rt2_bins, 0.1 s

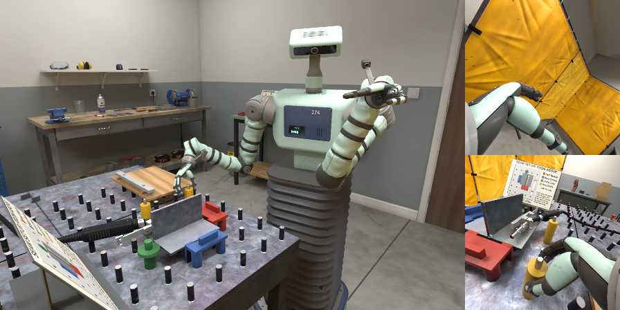R 362 -399 848, 14 48 -86, 94 -33 -3, 48, tips 13 9 105, 18 69 105, 3 70 106. L 532 259 1266, 88 -46 -8, -47 -88 -5, 81, tips 13 10 103, 18 -89 104, 3 -89 105. Base. Camera 1181 337 1313, -81 -51 -28, -53 85 -1

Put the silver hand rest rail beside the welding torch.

0 129 117 134 118 131 129 104 128 128 128 128 128 128 128 128 128 128 128 128 128 128 128 0 128 128 128 128 128 128 128 128 128 128 128 128
